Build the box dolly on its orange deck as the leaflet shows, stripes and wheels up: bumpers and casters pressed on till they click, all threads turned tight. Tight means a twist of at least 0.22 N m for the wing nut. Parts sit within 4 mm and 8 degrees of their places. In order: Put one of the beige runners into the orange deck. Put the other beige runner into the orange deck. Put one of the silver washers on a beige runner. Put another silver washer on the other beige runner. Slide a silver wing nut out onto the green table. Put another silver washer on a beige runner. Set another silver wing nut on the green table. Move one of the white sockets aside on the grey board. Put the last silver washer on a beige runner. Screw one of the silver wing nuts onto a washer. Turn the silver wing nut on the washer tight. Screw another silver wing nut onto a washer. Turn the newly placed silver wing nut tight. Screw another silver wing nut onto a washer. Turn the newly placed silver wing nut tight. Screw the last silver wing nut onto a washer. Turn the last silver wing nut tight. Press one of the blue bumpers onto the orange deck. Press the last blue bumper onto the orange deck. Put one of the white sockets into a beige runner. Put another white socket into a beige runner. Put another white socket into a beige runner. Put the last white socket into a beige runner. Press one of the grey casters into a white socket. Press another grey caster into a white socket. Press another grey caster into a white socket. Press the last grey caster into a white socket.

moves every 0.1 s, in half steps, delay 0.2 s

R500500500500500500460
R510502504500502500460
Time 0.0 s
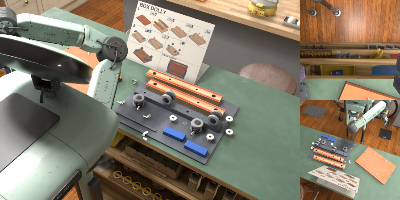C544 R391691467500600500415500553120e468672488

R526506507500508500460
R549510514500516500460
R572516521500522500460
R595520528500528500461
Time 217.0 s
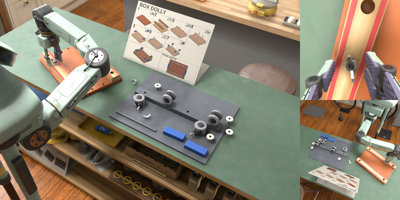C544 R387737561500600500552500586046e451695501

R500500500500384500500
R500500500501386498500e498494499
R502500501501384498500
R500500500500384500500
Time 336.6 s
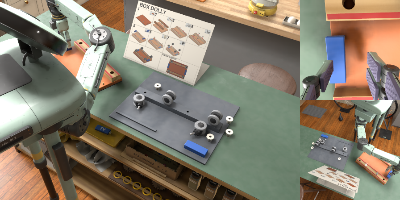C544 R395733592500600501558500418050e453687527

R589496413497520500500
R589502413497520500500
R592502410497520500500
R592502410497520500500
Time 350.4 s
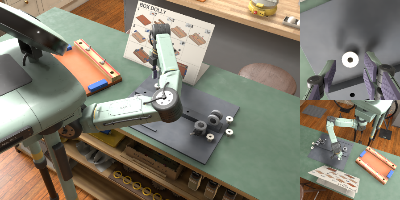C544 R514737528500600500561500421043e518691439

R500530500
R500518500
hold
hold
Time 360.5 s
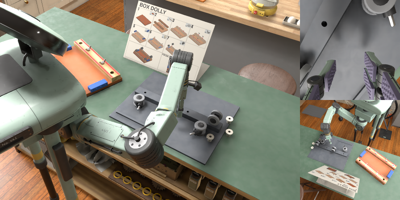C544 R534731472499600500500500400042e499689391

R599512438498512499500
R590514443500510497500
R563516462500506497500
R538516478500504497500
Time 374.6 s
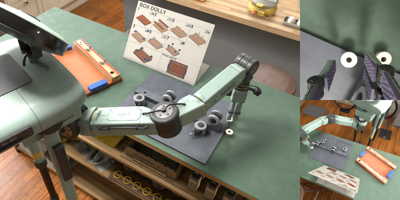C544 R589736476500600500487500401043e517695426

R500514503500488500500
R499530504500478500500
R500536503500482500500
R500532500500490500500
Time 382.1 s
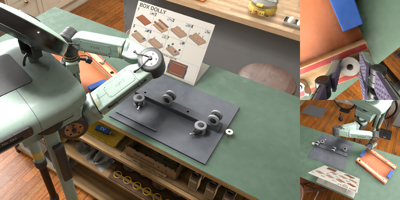C544 R421739517500600500526500403029e505681483

hold
hold
R507486498500500500505
R515472495
R546466484500502500500
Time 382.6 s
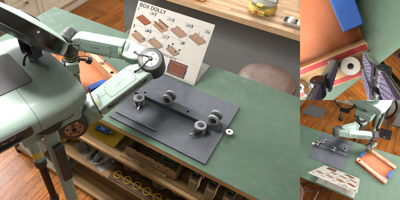C544 R421739517500600500526500403037e505682484

R579468474e546526418
R604478466500502500500e553546397
R618484463e548538369
R619488461498502499500e532522355
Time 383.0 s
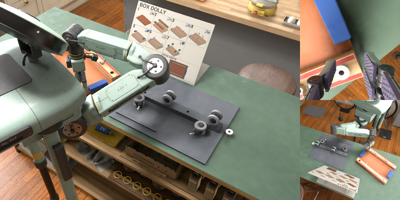C544 R431732514500600500525500403042e511683473

R621490460500504497500e513506343
R621490460e493492342
R621488460498502499500e476484351
R623488459498504499500e470494370
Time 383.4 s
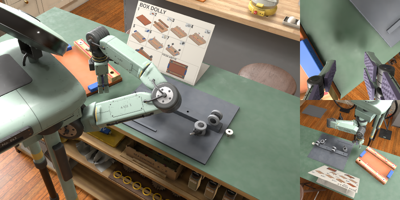C544 R456729505499600500523501403042e518690442

R622490461e463490390
R621490460500502497500e460488406
R621490460500504497500e460486422
R621490462e471498445
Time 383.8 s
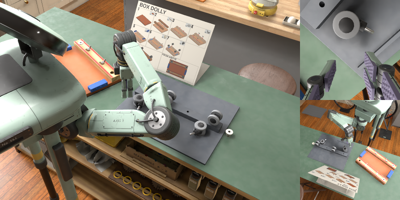C544 R482727496499600500521500402042e512688414

R621490462e469484457
R622490461498502499500e475486468
R621488460500504497500
R623490459500504497500
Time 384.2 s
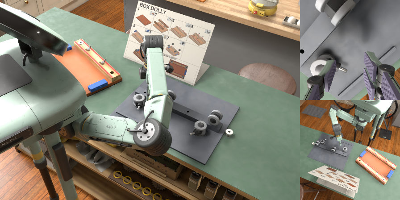C544 R508725488499600500520501402042e504686400

R623492459
R623490459500502497500e496480507
R623490459500504497500e500474516
R622488461
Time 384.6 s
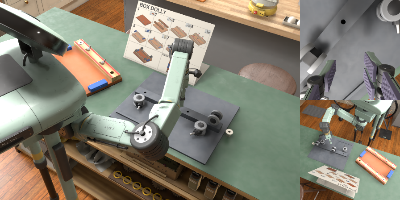C544 R534722478499600500517501402042e504688398

R622490461500502497500
R621494462500502497500
R618498463498504496500
R604518466
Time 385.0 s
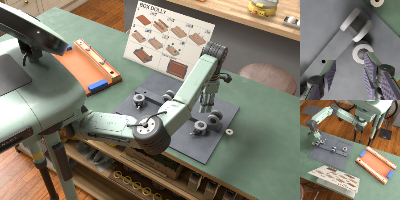C544 R560720469499600501515501401042e506685403

R583544475
R557570484
R531584492
R513572498
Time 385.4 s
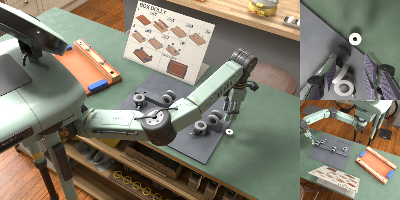C544 R582723462499600501514501401042e511688413

R506548500
R502522501500502500500
R500506500500502500500
hold
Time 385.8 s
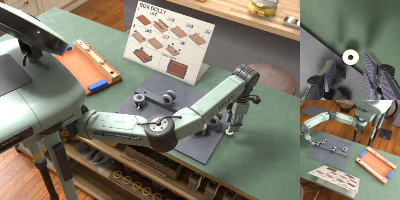C544 R586738461500600500514500401042e513695411

hold
hold
R502514501
R503528500
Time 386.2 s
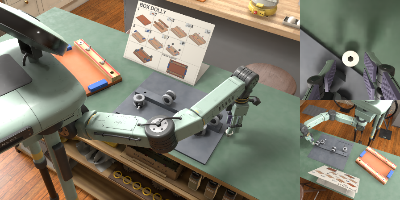C544 R586739461500600500513500401042e513696411

R501536498
R500532500
R500518500
R500506500
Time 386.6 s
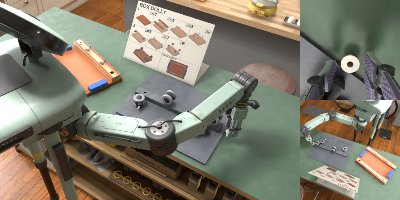C544 R587745461500600500513500401042e513698410

hold
R500500500500500500472
hold
hold
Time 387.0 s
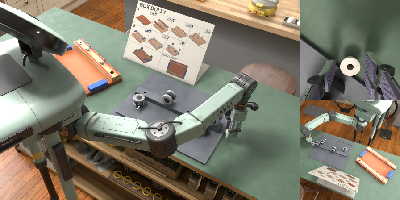C544 R587746461500600500513500401042e513699410

hold
hold
hold
hold
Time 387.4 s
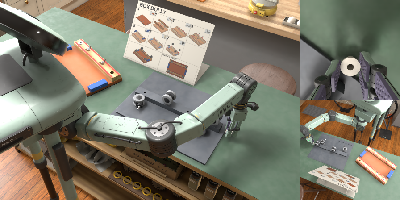C544 R587746461500600500513500401028e513699410

hold
hold
hold
R500486500
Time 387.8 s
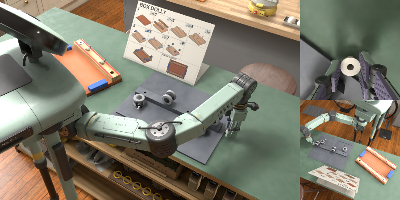C544 R587746461500600500513500401028e513699410

R500466500
R499434502
R495408503
R484394510
R469394520
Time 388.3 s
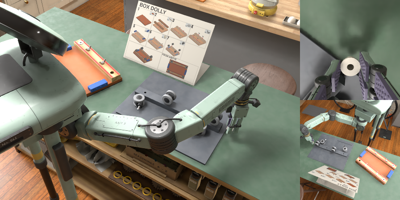C544 R587738461500600500513500401028e513695411

R444408539
R423434552
R408466560
R398490565
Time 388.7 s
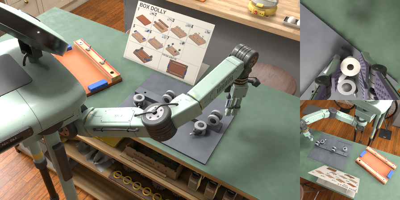C544 R579716466500600500513500401028e510684414

R395508568
R395514568e498500493
R394516569e502500501
R393516571
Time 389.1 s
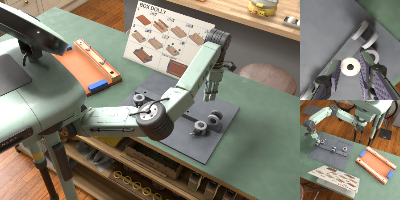C544 R559712479501600500513500401028e507680411

R393516571
R395516568
R397516569
R393516571
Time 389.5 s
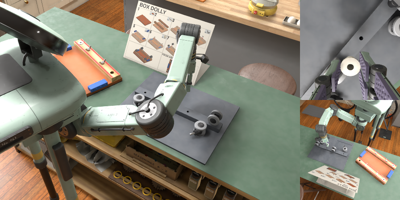C544 R536716495501600500513499401028e507678412

R395516568e520508553
R395516568e527518563
R397516569e517504571
R394514569e520510584
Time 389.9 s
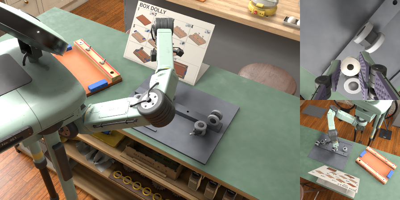C544 R513719509501600500513500401028e509676421

R394514569e516510591
R397516569e505502595
R395516568e502512603
R397514566e495510605
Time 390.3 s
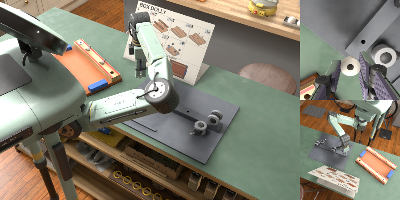C544 R490722525501600500513500401028e513678439

R405514563e485502599
R416512556e486516594
R436508542e490520571
R462506525e491510543
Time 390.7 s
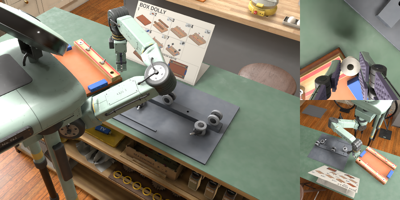C544 R469725539501600500513499401028e512678461

R482504511e495502517
hold
hold
hold
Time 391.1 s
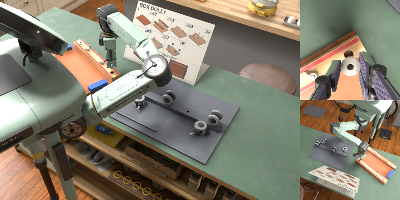C544 R459726545500600500513500401028e510681473

hold
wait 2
R502512501
R500524503
R500530503
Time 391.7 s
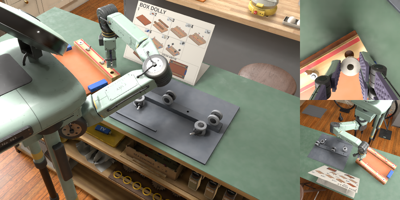C544 R459727545500600500513500401028e510681472

R500528503
R500520500
R500510500
R500506500
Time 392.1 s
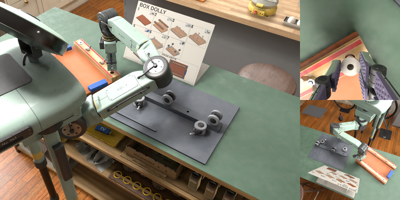C544 R459732546500600500513500401028e511683473

R500508500
hold
hold
hold
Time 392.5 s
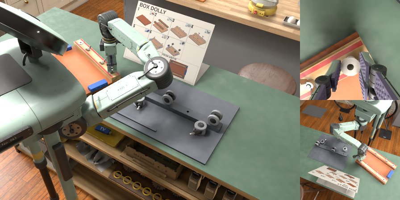C544 R459734546500600500513500401028e511684473

R500508500
R500516500
R500520500
R500518500500500500510
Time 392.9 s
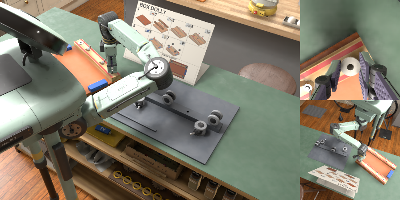C544 R459736546500600500513500401028e511684473

R500510500
hold
hold
hold
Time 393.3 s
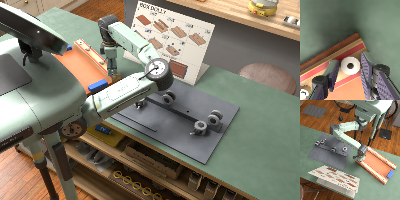C544 R459739546500600500513500401037e512686473

hold
R503488497499496502532
R511476491499490504500
R531470471498472511500
R552472447494450519500
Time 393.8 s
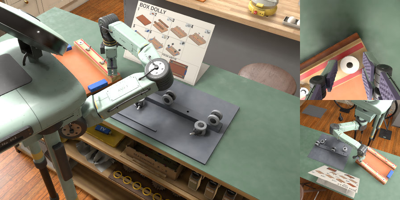C544 R460737546499600500515500401039e512685473

R570482429489434525500e529538427
R583490418485422527500e518510422
R582494415479420524500e504482435
R585494412476418521500e494464449
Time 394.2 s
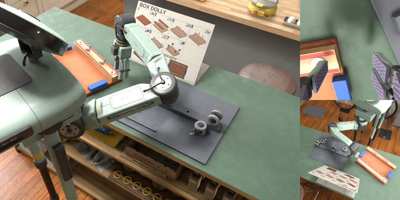C544 R472732533486599492552500414070e517691461

R577496421474426517500e488458468
R569496430475436513500e490470484
R551496451481452507500e495484493
R532498470487470502500e493482499
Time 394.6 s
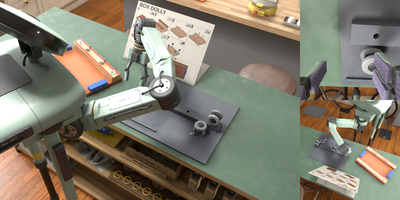C544 R489731516483593466590501456070e517686449

R516500485493486499500e493482499
hold
hold
hold
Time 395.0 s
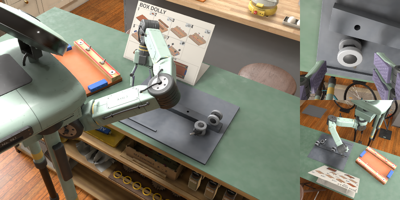C544 R495730510488589456597500474070e515682447

hold
R498510496
R497522492
R495536485
R493542481
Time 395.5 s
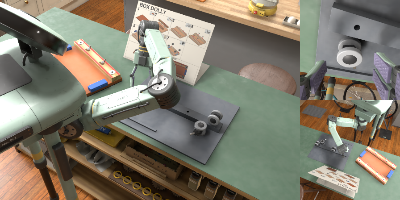C544 R494732509488589456597500474070e515682447

R494544479
R496542480
R496534483e502506483
R496524486e498496487
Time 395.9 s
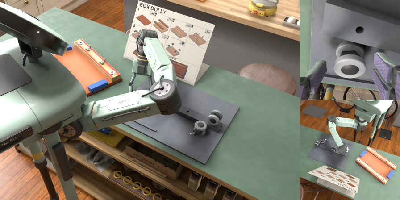C544 R493741505488589456597500474070e517686444

R498514493e497492495
hold
R500500500
R500498500500500500465
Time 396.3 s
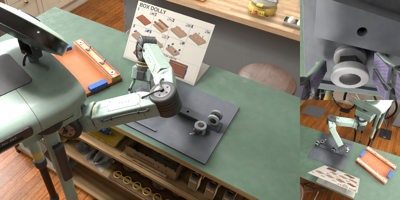C544 R493745503488589456597500474070e517686441

hold
R500500500
hold
hold
hold
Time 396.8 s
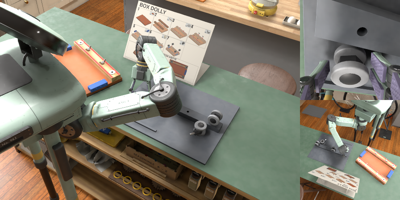C544 R493745503488589456597500474057e517686441

hold
hold
hold
hold
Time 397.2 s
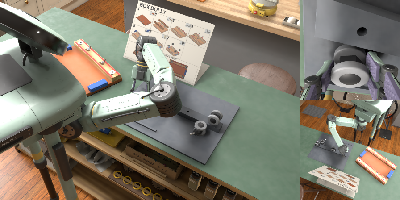C544 R493745503488589456597500474048e517686441

R497486500502496501500
R490472502506490500500
R472458507518468497500
R451450513531444498500
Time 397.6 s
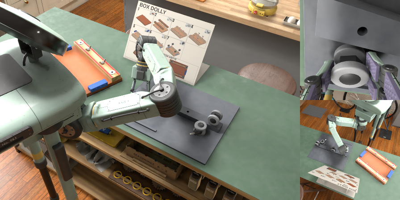C544 R492744503488589456597500475048e517686441

R436452516540430500500
R429460517542424507500
R425464519542420516500e507524474
R423464521541418523500e510536477
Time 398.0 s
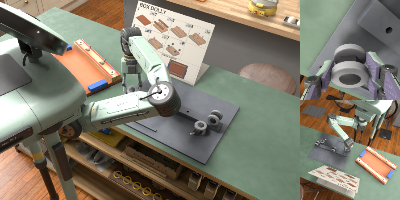C544 R483734505503597475599500512048e516683438

R420464518539418529500
R420464518533416535500
R422464516527418539500
R419462517523416544500
